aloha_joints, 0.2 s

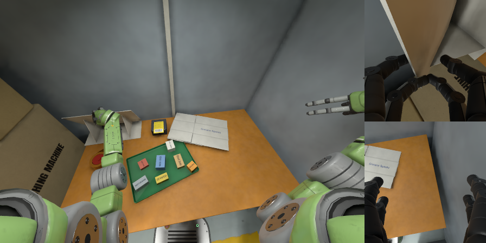R joints 58 30 79 25 87 -143 106, 482 -601 480, 57 0 -82, 0 -100 0, 126, tips 18 -74 147, 18 74 147, -18 74 147, -18 -74 147. L joints 20 4 60 35 -28 -58 39, 665 551 249, 50 75 -44, -59 -8 -80, 45, tips 18 31 146, 18 -30 146, -18 0 142, -18 9 147. Torso joints 750. Base. Head 0 48. Camera 112 -1 815, 67 0 -74, 0 -100 0
[0.349, 0.076, 1.048, 0.605, -0.496, -1.014, 0.678, 0.36, 0.018, 0.031, 0.146, 0.018, -0.030, 0.146, -0.018, 0.000, 0.142, -0.018, 0.009, 0.147, 1.006, 0.532, 1.373, 0.438, 1.527, -2.497, 1.852, 1.00, 0.018, -0.074, 0.147, 0.018, 0.074, 0.147, -0.018, 0.074, 0.147, -0.018, -0.074, 0.147, 0.750, 0.000, 0.000, 0.000, -0.002, 0.837]

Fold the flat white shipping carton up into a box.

[0.353, 0.074, 1.048, 0.606, -0.495, -1.011, 0.675, 0.36, 0.018, 0.030, 0.146, 0.018, -0.031, 0.146, -0.018, 0.013, 0.135, -0.018, -0.015, 0.134, 1.006, 0.532, 1.373, 0.438, 1.527, -2.497, 1.852, 1.00, 0.018, -0.074, 0.147, 0.018, 0.074, 0.147, -0.018, 0.074, 0.147, -0.018, -0.074, 0.147, 0.750, 0.000, 0.000, 0.000, -0.003, 0.836]
